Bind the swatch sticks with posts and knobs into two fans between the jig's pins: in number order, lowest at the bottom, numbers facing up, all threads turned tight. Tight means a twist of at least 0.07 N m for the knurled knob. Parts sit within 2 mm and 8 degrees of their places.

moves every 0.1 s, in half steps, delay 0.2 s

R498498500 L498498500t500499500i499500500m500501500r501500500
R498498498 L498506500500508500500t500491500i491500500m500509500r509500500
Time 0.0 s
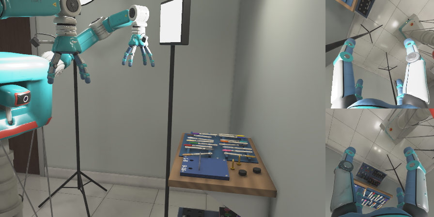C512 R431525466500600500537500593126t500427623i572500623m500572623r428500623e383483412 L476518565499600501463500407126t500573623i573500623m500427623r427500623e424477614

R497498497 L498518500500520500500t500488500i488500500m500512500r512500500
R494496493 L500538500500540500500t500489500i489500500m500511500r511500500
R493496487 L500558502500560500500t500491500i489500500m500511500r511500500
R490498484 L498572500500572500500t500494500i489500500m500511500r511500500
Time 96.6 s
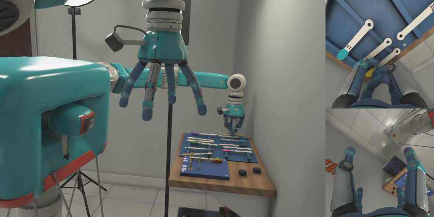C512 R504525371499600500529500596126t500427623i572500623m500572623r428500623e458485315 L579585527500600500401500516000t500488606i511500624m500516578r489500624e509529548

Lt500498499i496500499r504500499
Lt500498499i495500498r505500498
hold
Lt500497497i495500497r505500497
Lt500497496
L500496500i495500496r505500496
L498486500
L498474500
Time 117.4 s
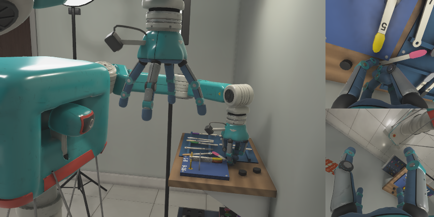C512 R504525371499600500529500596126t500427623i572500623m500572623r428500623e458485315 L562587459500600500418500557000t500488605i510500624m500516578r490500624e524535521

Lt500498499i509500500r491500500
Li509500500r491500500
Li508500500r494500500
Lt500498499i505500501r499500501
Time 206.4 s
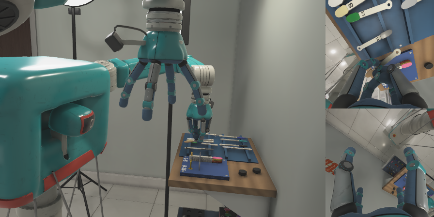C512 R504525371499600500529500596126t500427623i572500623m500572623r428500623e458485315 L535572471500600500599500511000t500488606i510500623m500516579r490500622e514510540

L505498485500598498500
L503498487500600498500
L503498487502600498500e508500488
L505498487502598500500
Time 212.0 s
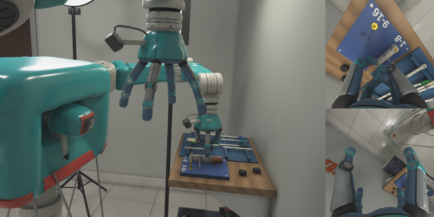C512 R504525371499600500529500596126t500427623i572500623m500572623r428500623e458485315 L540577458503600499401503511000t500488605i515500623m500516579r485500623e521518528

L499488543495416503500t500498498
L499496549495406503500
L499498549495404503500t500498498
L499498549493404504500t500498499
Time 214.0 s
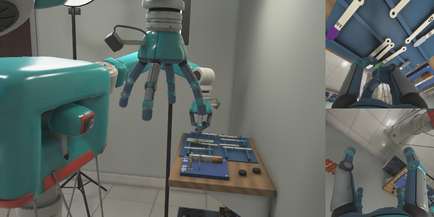C512 R504525371499600500529500596126t500427623i572500623m500572623r428500623e458485315 L540579503498599488599500486000t500488606i515500623m500516578r485500623e492509560

L499508506
L500502510t500497497
L501498514t500497496
L501494514
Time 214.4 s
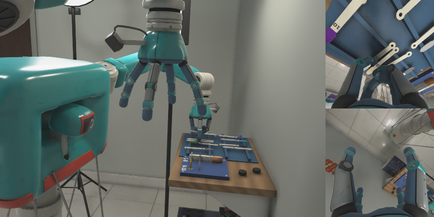C512 R504525371499600500529500596126t500427623i572500623m500572623r428500623e458485315 L540582505499599488599500486000t500489607i515500623m500516579r485500623e491510561

L500488508502500500500
L498482498508500498500
L497476486514500499500
L496478482516500499500
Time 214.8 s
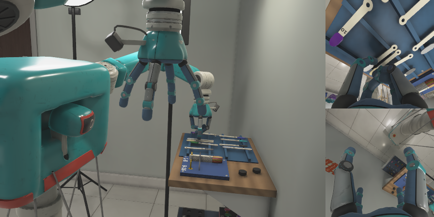C512 R504524371499600500529500596126t500427623i572500623m500572623r428500623e458485315 L541581507499600491599500486000t500488605i515500623m500516579r485500623e491510561

L497484486514500497500
L496492493508500498500
Lt500498499
hold
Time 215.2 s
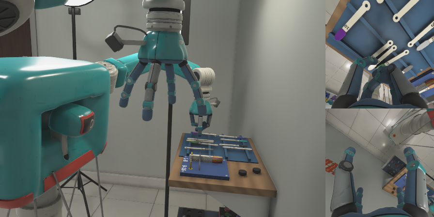C512 R504525371499600500529500596126t500427623i572500623m500572623r428500623e458485315 L540578504500600500599500486000t500488605i515500623m500516578r485500623e494510559

Lt500498499
Lt500498499
hold
Lt500497497
Lt500497496
Li495500500r505500500
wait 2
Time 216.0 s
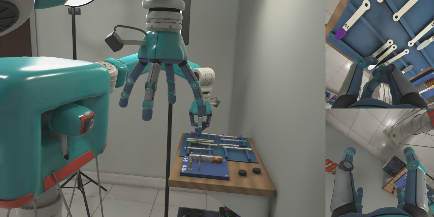C512 R504525371499600500529500596126t500427623i572500623m500572623r428500623e458485315 L540578504500600500599500486000t500488605i515500623m500516579r485500623e495510559

hold
Li499500500
hold
hold
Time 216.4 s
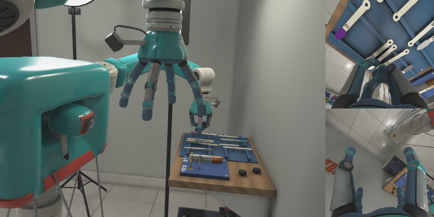C512 R504525371499600500529500596126t500427623i572500623m500572623r428500623e458485315 L540578504500600500599500486000t500488606i510500623m500516578r490500623e495510559

Lt500498499
hold
Lt500498499
Lt500498499
hold
Lt500497497
L500498500t500497496
L500504500e502494498
L500514500
L500520498
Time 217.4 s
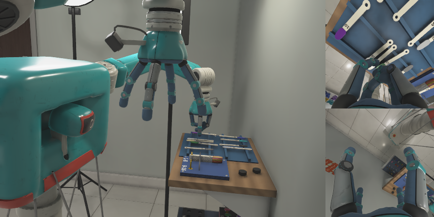C512 R504525371499600500529500596126t500427623i572500623m500572623r428500623e458485315 L540578504500600500599500486000t500488605i510500623m500516579r490500623e495510558

L498522498
L498516500
L498510500
hold
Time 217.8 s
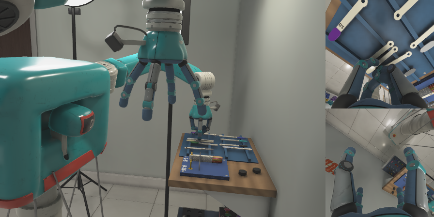C512 R504525371499600500529500596126t500427623i572500623m500572623r428500623e458485315 L540583504500600500599500486000t500488605i510500623m500516578r490500623e496511558

Lt500498499
hold
Li499500501
Lt500498500
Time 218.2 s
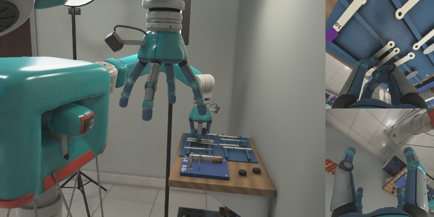C512 R504524371499600500529500596126t500427623i572500623m500572623r428500623e458485315 L540584504500600500599500486000t500488605i510500623m500516578r490500623e496511558

Lt500498499i503500501r497500501
Lt500497497i506500500
Li509500499r497500500
Lt500497496i505500499
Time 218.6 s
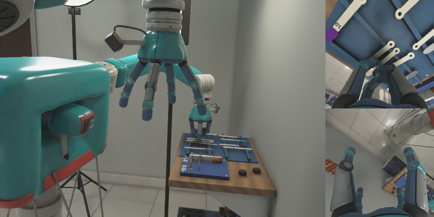C512 R504525371499600500529500596126t500427623i572500623m500572623r428500623e458485315 L540584504500600500599500486000t500489607i511500624m500516579r489500623e496511558

Li501500500
Lt500497497i497500500
hold
hold
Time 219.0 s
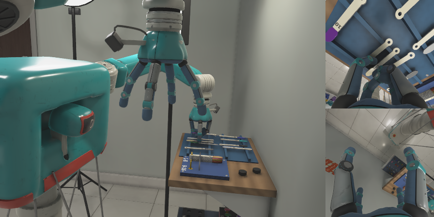C512 R504525371499600500529500596126t500427623i572500623m500572623r428500623e458485315 L540584504500600500599500486000t500488605i516500623m500516579r487500623e496511558

Lt500498498i499500500
hold
Lt500498498
Lt500498499
hold
Lt500498499
L498500502
Lt500497497
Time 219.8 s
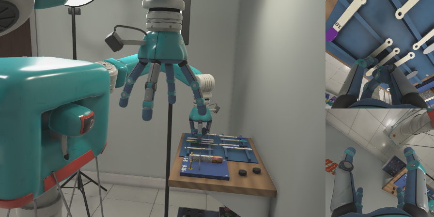C512 R504525371499600500529500596126t500427623i572500623m500572623r428500623e458485315 L540584504500600500599500486000t500488606i514500623m500516578r487500623e496511558

L500502500t500497496
L500502500
hold
L498498500
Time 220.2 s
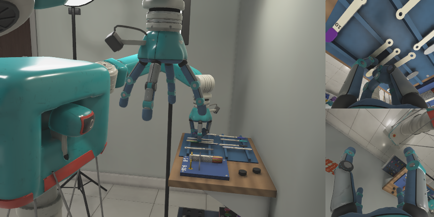C512 R504524371499600500529500596126t500427623i572500623m500572623r428500623e458485315 L541584504500600500599500486000t500488605i514500623m500516579r487500623e496511558

hold
hold
Li496500500r503500500
Lt500498498
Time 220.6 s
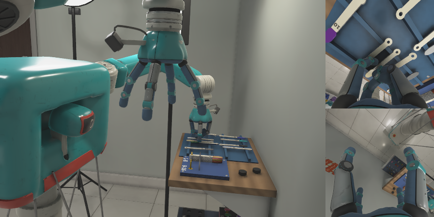C512 R504525371499600500529500596126t500427623i572500623m500572623r428500623e458485315 L540585504500600500599500486000t500488605i514500623m500516578r487500623e496511558

Lt500498499i497500500
hold
Li498500500r502500500
Lt500498500i497500500r503500500
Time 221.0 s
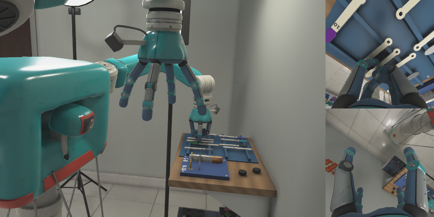C512 R504525371499600500529500596126t500427623i572500623m500572623r428500623e458485315 L540585504500600500599500486000t500488606i511500624m500516578r489500623e496511558

Lt500498499i496500499r504500500
Lt500497497i495500498r504500499
Li495500497r505500497
Li495500496
Lt500497497i495500496r504500496
hold
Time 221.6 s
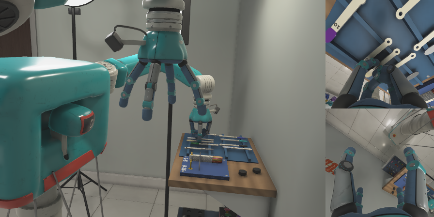C512 R504525371499600500529500596126t500427623i572500623m500572623r428500623e458485315 L540585504500600500599500486000t500488606i510500623m500516579r490500624e496511558

L498496500
L498488500
L498476500
L498458500
